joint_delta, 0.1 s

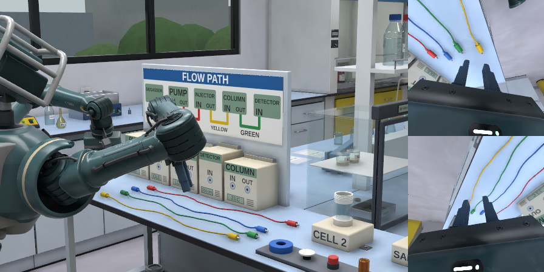R joints 133 60 -112 125 -79 98 -70, 378 -277 123, 19 -22 -96, 76 65 0, 30. L joints 120 32 -103 116 -78 93 -49, 399 135 95, 18 22 -96, -78 63 0, 30. Torso joints 276. Base. Camera -585 -1374 521, 67 72 -18, 73 -69 -1

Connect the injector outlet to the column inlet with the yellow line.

R503517454495450507558500 L499466478488498515601500 B500500500
